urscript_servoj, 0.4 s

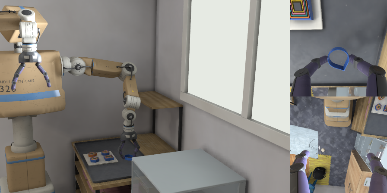R joints 145 -16 -98 73 -84 57 88, 284 25 513, 0 0 -100, 0 100 0, 126, tips 0 -74 146, 0 74 147. L joints 0 86 -47 103 -44 -14 6, 176 528 63, 0 0 -100, 5 100 0, 44, tips 0 30 146, 0 -30 146. Torso joints 592. Base. Camera 1780 -155 781, -88 43 -21, 43 90 1
servoj([2.5284, -0.2813, -1.7070, 1.2666, -1.4705, 0.9922, 1.5341]) # right
rq_move(0) # right
set_thumb([0.000, -0.074, 0.146]) # right
set_index([0.000, 0.074, 0.147]) # right
servoj([0.0026, 1.4949, -0.8176, 1.7984, -0.7741, -0.2475, 0.1097]) # left
rq_move(167) # left
set_thumb([0.000, 0.030, 0.146]) # left
set_index([0.000, -0.030, 0.146]) # left
set_torso([0.592])
set_base([0.000, 0.000, 0.0000])

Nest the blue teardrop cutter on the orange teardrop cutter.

servoj([2.5285, -0.2825, -1.7085, 1.2645, -1.4699, 0.9928, 1.5330]) # right
servoj([-0.1791, 1.6205, -0.9663, 2.1182, -0.4691, -0.4430, 0.6318]) # left
rq_move(196) # left
set_thumb([0.000, 0.020, 0.144]) # left
set_index([0.000, -0.017, 0.143]) # left
set_base([0.000, 0.000, -0.0003])
